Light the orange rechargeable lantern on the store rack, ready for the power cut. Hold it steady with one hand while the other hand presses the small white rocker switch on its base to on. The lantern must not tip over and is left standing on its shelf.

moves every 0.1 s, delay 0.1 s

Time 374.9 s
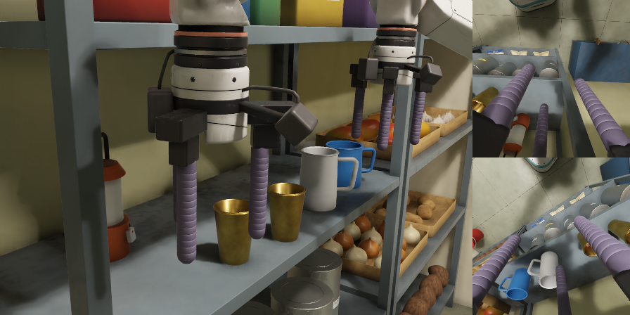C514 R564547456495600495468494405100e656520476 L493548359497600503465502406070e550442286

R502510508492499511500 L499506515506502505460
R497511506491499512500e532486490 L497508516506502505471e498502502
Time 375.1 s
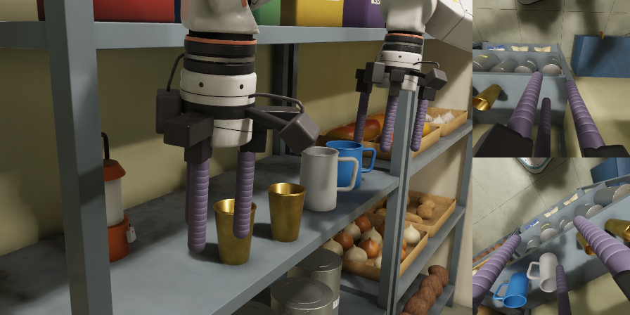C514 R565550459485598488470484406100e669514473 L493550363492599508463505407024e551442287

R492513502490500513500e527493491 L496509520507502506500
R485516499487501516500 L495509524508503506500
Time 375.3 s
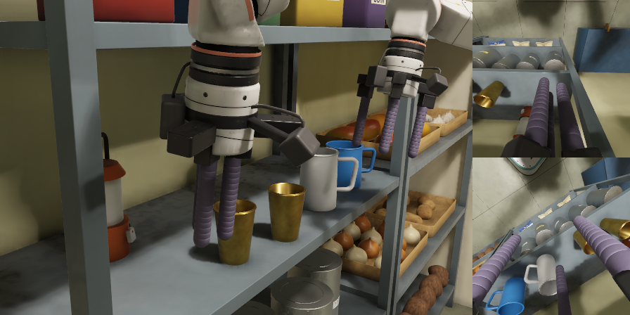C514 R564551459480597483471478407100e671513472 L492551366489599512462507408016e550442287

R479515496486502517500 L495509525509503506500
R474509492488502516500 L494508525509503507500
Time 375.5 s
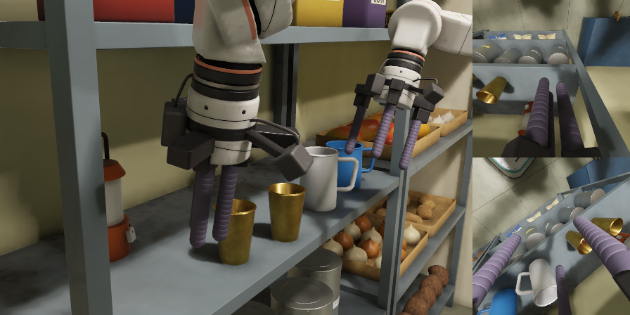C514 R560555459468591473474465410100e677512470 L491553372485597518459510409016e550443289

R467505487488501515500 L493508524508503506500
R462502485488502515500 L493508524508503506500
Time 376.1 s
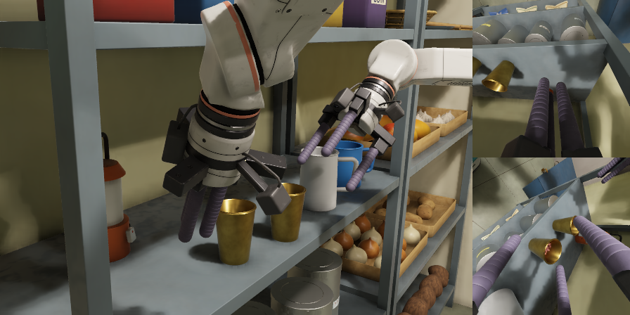C514 R532556450440562450488431429100e669517473 L485560391473588538450521416016e546448297

R447488491486502513500e461518508 L492507525508503505500
R446488494486502511500e457523507 L492507524508502505500
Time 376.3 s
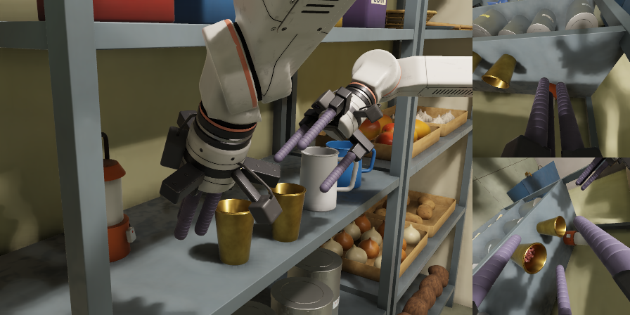C514 R520553449434551445494423437100e661520475 L483562397471585544447524419016e545451300

R444489496486502510500 L492507524509502506500
R444489499486503508500 L493506525509503506500
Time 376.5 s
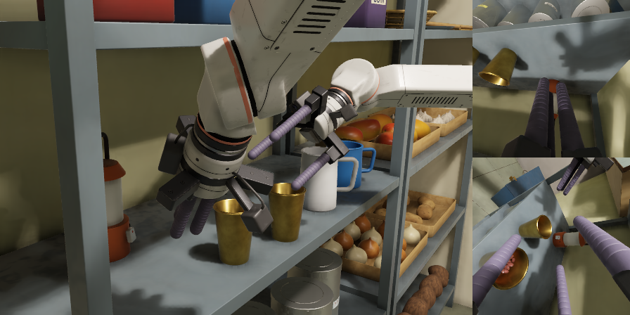C514 R508551448430540441498416446100e651525476 L481564403468581550445527421016e544453304

R445491502486503506500 L493506524508503506500
R445494503486504504500 L492506524508503506500
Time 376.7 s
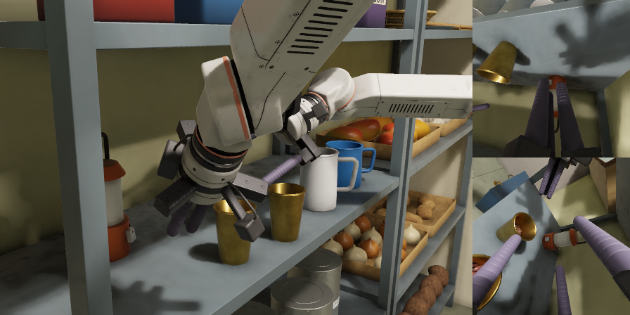C514 R495549449427530439500410456100e640530476 L479565409466576555442529424016e543456307

R445498505487505501500e446522491 L492506525508502506500
R449501505488506498500e451520488 L493506523507502506500
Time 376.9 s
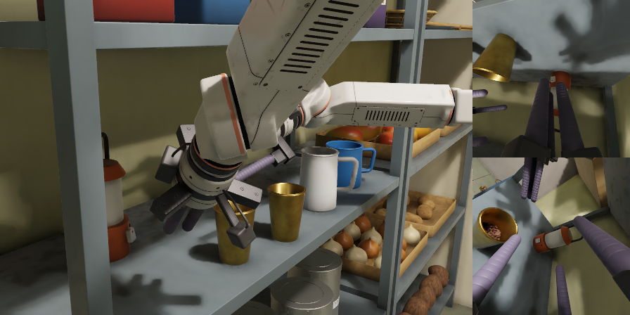C514 R486549450425525438500407463100e634532475 L477567413464573559440530426016e543458309

R459505502490506496500e459512489 L495504518506501505500
R468507499492506495500e467504491 L496503514505501504500
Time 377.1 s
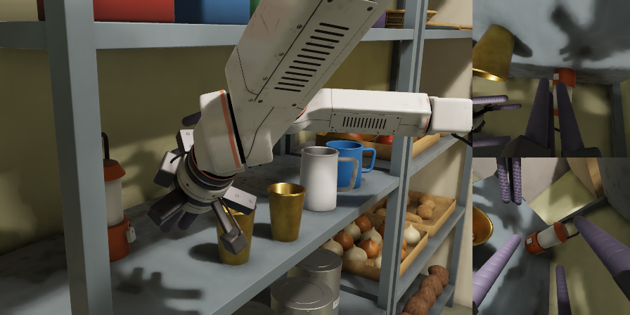C514 R475550452423521439496404471100e624536472 L475568418462568563437531428016e543461314

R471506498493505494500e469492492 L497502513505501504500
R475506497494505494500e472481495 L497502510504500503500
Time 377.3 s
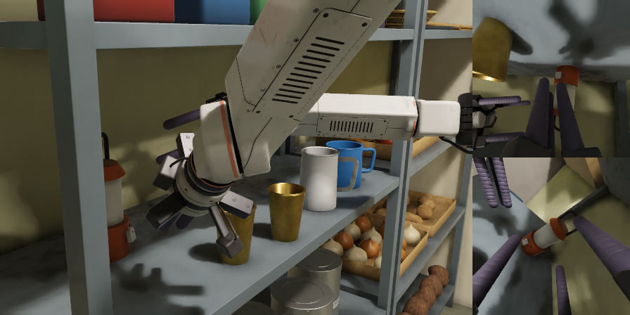C514 R468552452422521441491403478100e617537470 L474569422461565565436531430016e543463317

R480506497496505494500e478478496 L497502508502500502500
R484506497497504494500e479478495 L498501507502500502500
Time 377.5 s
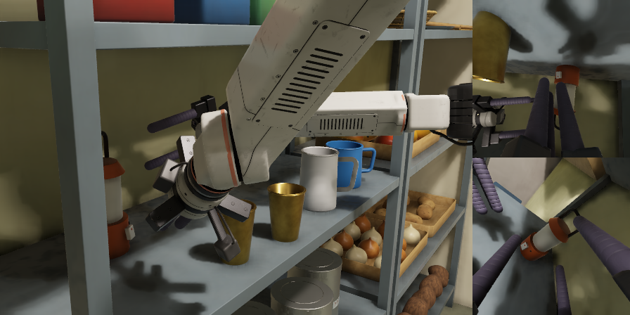C514 R463554451421522443485403483100e611533469 L473570424459562567435532431016e543465319

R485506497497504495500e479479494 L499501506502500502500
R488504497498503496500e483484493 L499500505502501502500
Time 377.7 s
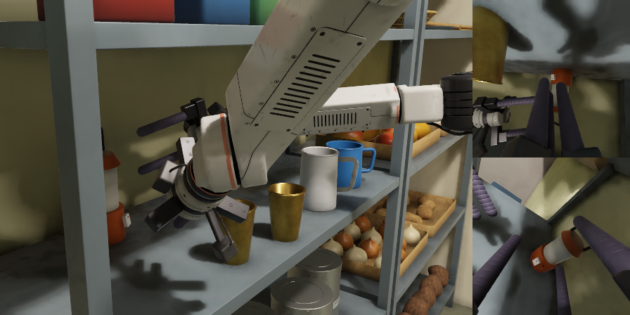C514 R459555451420524444480403486100e608528468 L473571426459561568435532431016e543467321

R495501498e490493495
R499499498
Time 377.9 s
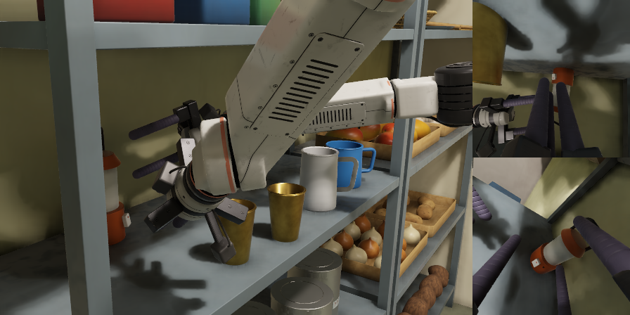C514 R457556451420525446478403487100e604524467 L472570427458560569434532432016e543468322

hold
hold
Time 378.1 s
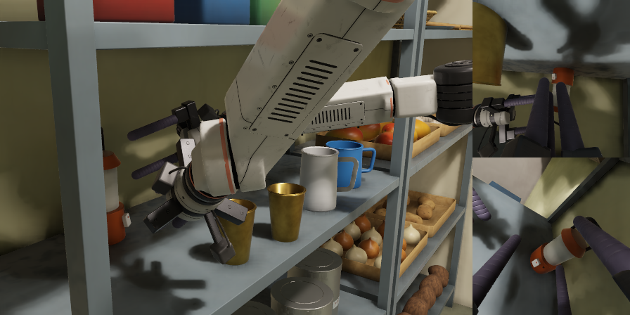C514 R457556451420526446478403487100e604523467 L472571427458560569434532432016e543468323

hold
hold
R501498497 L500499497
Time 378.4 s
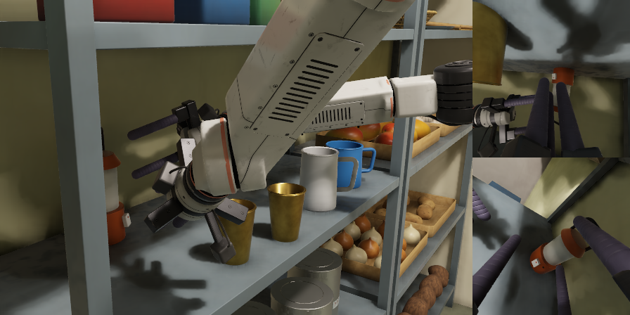C514 R457556451420526446478403487100e604523467 L472571427458560569434532432016e543468323

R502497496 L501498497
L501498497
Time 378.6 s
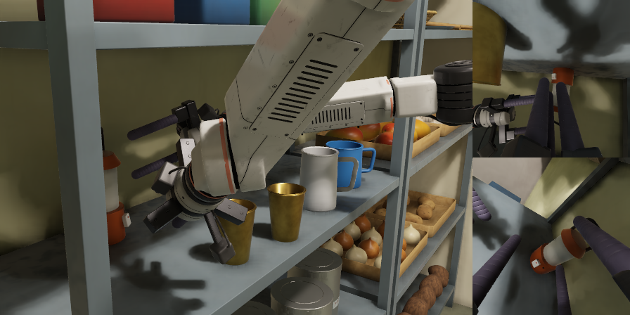C514 R457556451420526446478403487100e604523467 L472571427458560569434532432016e543468323

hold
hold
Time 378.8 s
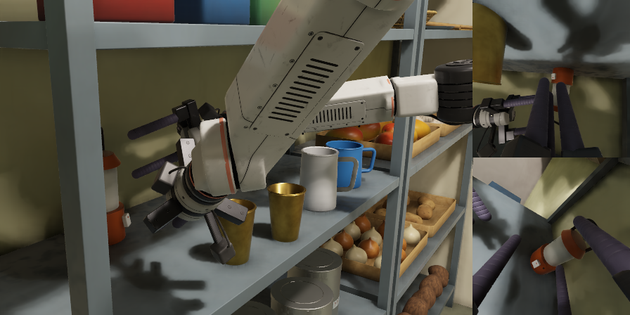C514 R457556450420526446478403487100e604523467 L472570427458560569434532432016e543467322

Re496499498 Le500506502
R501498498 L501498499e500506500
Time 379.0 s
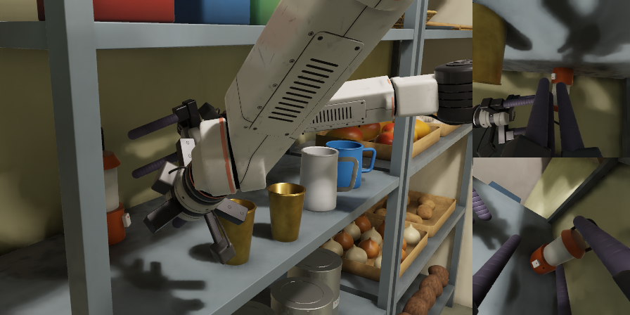C514 R457556451420526446478403487100e604523467 L472571427458560569434532432016e543467322

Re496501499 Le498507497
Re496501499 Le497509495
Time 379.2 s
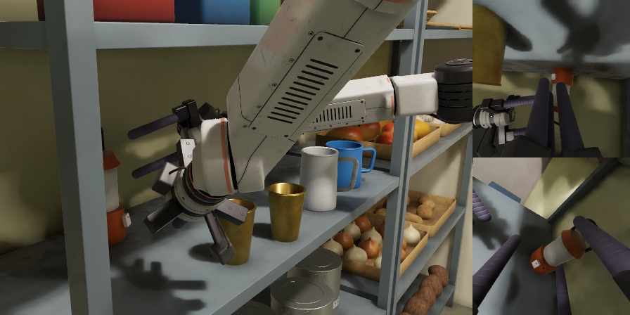C514 R457556450420526446478403487100e604522467 L472570427458560569434532432016e544468322

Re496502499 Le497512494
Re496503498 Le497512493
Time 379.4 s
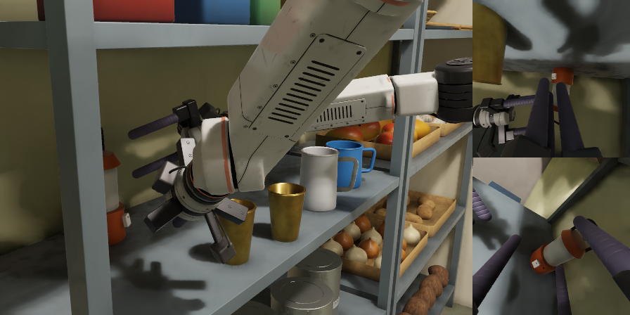C514 R457556450420526446478403487100e604522468 L472571427458560569434532432016e545470321

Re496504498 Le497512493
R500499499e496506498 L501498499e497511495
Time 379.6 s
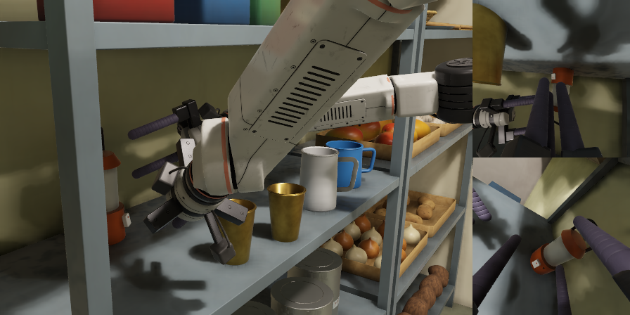C514 R457556450420526446478403487100e604523468 L472570427458560569434532432016e545471320

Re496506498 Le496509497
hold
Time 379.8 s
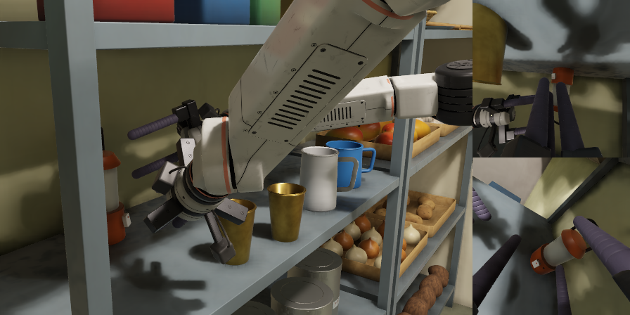C514 R457556451420526446478403487100e604524468 L472570427458560569434532432016e545472318

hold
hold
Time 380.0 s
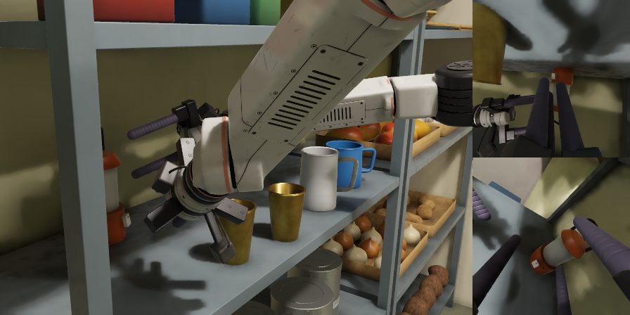C514 R457556451420526446478403487100e604524468 L472570427458560569434532432016e545472318

hold
R496501506500501502500 L500502507496505504484
R489503513500503503500 L498504516493511507500
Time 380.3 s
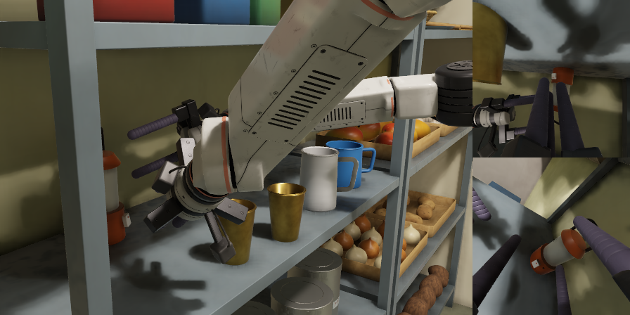C514 R457556451420525446478403487100e603525467 L472570427459560568433530433016e544474319

R484505517500503504500 L494506520492512509500
R481504517500503505500 L491506520492512511500
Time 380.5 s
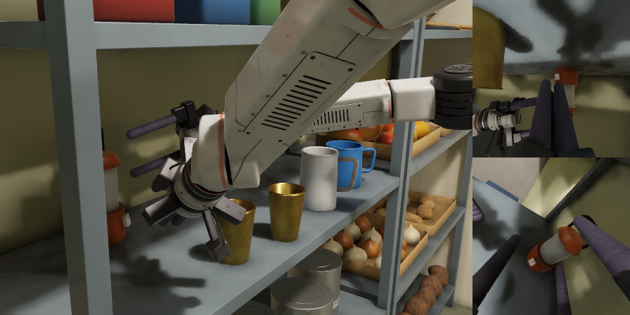C514 R454557455418523448480403488100e600528465 L471572432461562568425522438009e539479318

R480505512500503504500 L493506522492511512500
R479503504500503504500e473520483 L493506522494509513500
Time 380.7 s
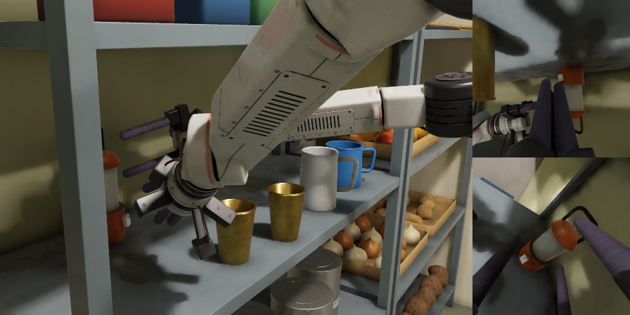C514 R450558458417521449483402488100e598530464 L470573436462563568420514442009e537482318

R479502495e474519482 L493508521495508513500e500529521
R481503490e474515480 L491509520495508514500
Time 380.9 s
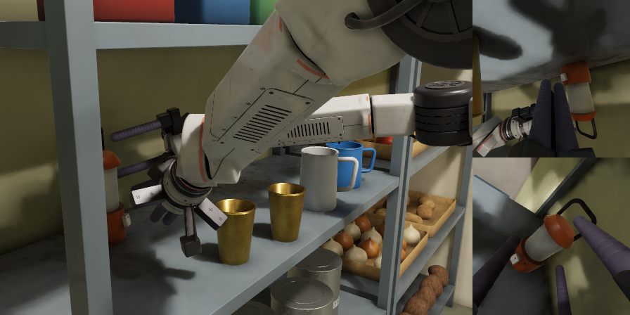C514 R445559459415518450486402489100e592533461 L467575441461563567415503448009e536488321

R483502488500501500500e476511481 L490509520495507514500
R484503489e477509480 L489511518495506514500
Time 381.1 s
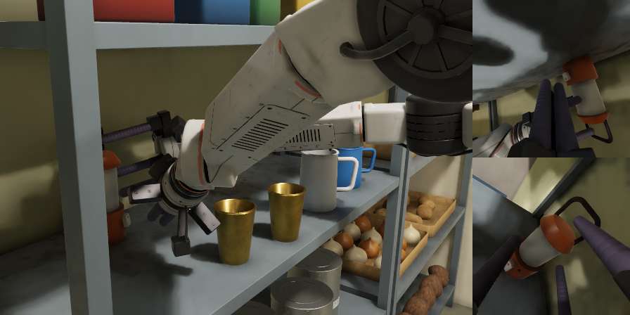C514 R439560457415518451486402489100e586537456 L464578447458562567411489455009e537497328

R486502490e478508480 L488511517495505513500
R489500491e480507481 L489511516496504511500
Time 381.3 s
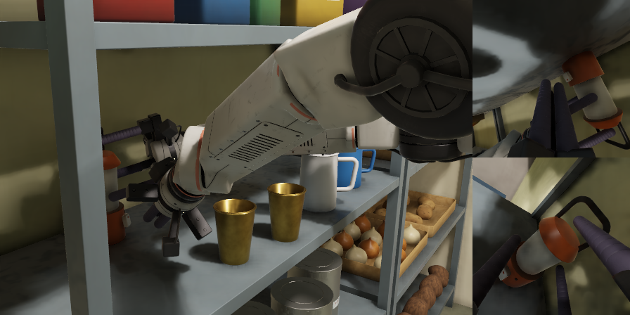C514 R436561455415518451486402489100e584538454 L462580450456561566411480459009e537500330

R492500493e483507482 L492509512499501507500
R496500494500500500472 L495506507
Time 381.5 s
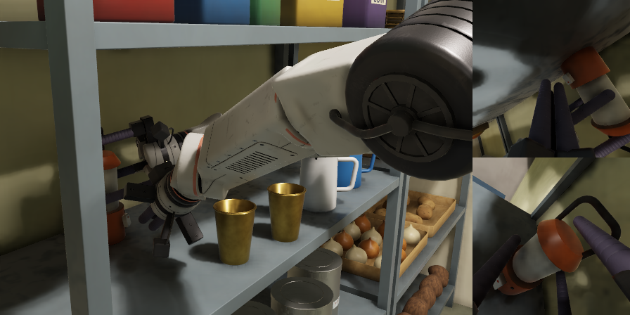C514 R433562454415518451486402489100e580539451 L459583454453560565412471463009e537508333

R499499496 L498503503501499501500
L499501500
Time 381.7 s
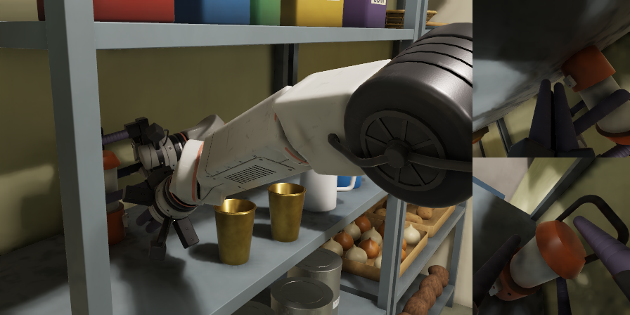C514 R432562453415518451486402489100e578540448 L457585457452558565413470462009e538514336

hold
R503501497 L502500498
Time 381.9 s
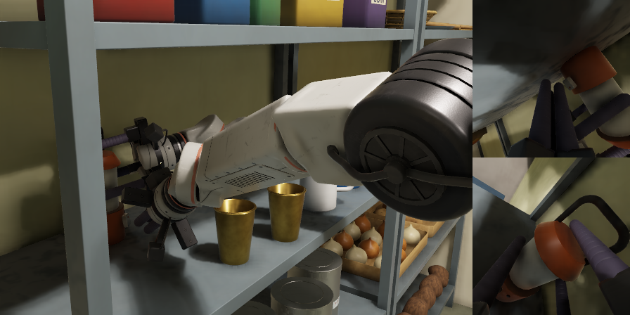C514 R431561453415517451486402489080e578540448 L457585457451558565413469462009e538515336

hold
hold
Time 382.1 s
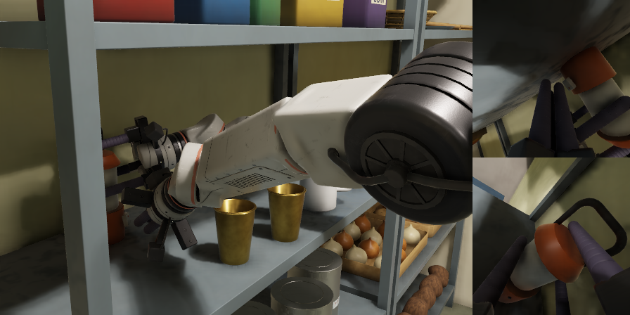C514 R431561453414517451486402489080e578540448 L457585457451558565413469462009e538516336

R503501497500500500490
hold
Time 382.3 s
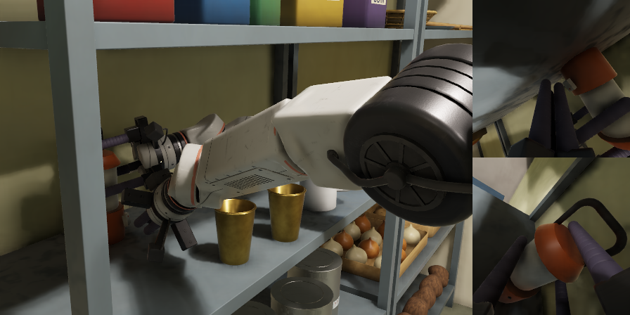C514 R431561453414517451486402490079e578540448 L457586457451558565413470462009e538516336

hold
hold
